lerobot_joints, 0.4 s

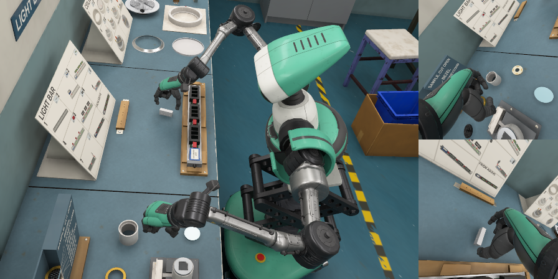R joints 146 54 -119 126 -111 77 -91, 540 -178 837, -1 -1 -100, 96 -28 0, 44, tips 15 6 125, 15 87 126, 6 44 74, -10 41 66, -21 40 59. L joints 129 89 -87 94 109 -79 -27, 523 442 920, -1 0 -100, -83 56 1, 11, tips 17 -29 106, 18 -65 108, 7 -44 74, -10 -40 66, -21 -39 59. Torso joints 91. Base. Camera 518 1042 1852, -10 -71 -69, -99 2 12
{"right_j1.pos": 145.8, "right_j2.pos": 54.2, "right_j3.pos": -118.7, "right_j4.pos": 125.6, "right_j5.pos": -110.5, "right_j6.pos": 76.6, "right_j7.pos": -91.2, "right_grip.pos": 46, "right_thumb_x.pos": 14.8, "right_thumb_y.pos": 6.2, "right_thumb_z.pos": 124.8, "right_index_x.pos": 15.1, "right_index_y.pos": 86.8, "right_index_z.pos": 125.6, "right_middle_x.pos": 6.3, "right_middle_y.pos": 43.9, "right_middle_z.pos": 73.8, "right_ring_x.pos": -10.0, "right_ring_y.pos": 40.7, "right_ring_z.pos": 66.4, "right_little_x.pos": -21.2, "right_little_y.pos": 39.5, "right_little_z.pos": 59.3, "left_j1.pos": 129.0, "left_j2.pos": 89.4, "left_j3.pos": -87.2, "left_j4.pos": 94.5, "left_j5.pos": 108.9, "left_j6.pos": -78.6, "left_j7.pos": -26.9, "left_grip.pos": 11, "left_thumb_x.pos": 17.5, "left_thumb_y.pos": -28.7, "left_thumb_z.pos": 106.2, "left_index_x.pos": 17.6, "left_index_y.pos": -65.0, "left_index_z.pos": 107.5, "left_middle_x.pos": 6.6, "left_middle_y.pos": -43.8, "left_middle_z.pos": 73.8, "left_ring_x.pos": -10.1, "left_ring_y.pos": -40.2, "left_ring_z.pos": 65.9, "left_little_x.pos": -21.3, "left_little_y.pos": -39.5, "left_little_z.pos": 59.1, "t1.pos": 91.5, "forward.pos": 0.0, "left.pos": 0.0, "turn_left.pos": 0.0}

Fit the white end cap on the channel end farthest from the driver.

{"right_j1.pos": 144.8, "right_j2.pos": 55.4, "right_j3.pos": -119.6, "right_j4.pos": 126.1, "right_j5.pos": -112.3, "right_j6.pos": 74.7, "right_j7.pos": -92.8, "right_grip.pos": 46, "right_thumb_x.pos": 15.5, "right_thumb_y.pos": 6.5, "right_thumb_z.pos": 124.8, "right_index_x.pos": 15.1, "right_index_y.pos": 87.0, "right_index_z.pos": 125.6, "right_middle_x.pos": 6.3, "right_middle_y.pos": 43.9, "right_middle_z.pos": 73.9, "right_ring_x.pos": -10.0, "right_ring_y.pos": 40.7, "right_ring_z.pos": 66.5, "right_little_x.pos": -20.9, "right_little_y.pos": 39.6, "right_little_z.pos": 59.3, "left_j1.pos": 129.0, "left_j2.pos": 89.4, "left_j3.pos": -87.2, "left_j4.pos": 94.5, "left_j5.pos": 108.8, "left_j6.pos": -78.6, "left_j7.pos": -26.8, "left_grip.pos": 11, "left_thumb_x.pos": 17.3, "left_thumb_y.pos": -28.7, "left_thumb_z.pos": 106.2, "left_index_x.pos": 17.2, "left_index_y.pos": -64.7, "left_index_z.pos": 107.4, "left_middle_x.pos": 6.6, "left_middle_y.pos": -43.9, "left_middle_z.pos": 74.0, "left_ring_x.pos": -10.2, "left_ring_y.pos": -40.2, "left_ring_z.pos": 66.0, "left_little_x.pos": -21.2, "left_little_y.pos": -39.3, "left_little_z.pos": 59.5, "t1.pos": 91.6, "forward.pos": 0.0, "left.pos": 0.0, "turn_left.pos": 0.0}
